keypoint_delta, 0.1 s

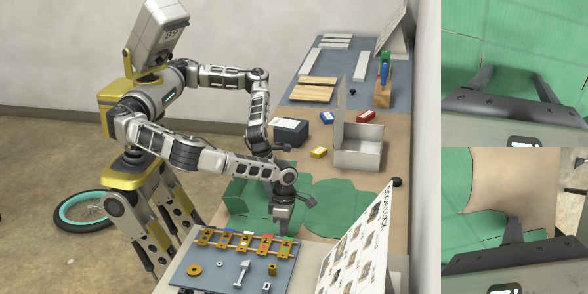R 130 977 1299, -2 100 -8, -28 -9 -96, 0. L 124 973 1569, 25 97 -7, -28 0 -96, 87. Base. Camera 989, -3 46 89, 100 6 0

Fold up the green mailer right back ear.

R504501507499500501499500501 L501510500498501500498501500 B500500500
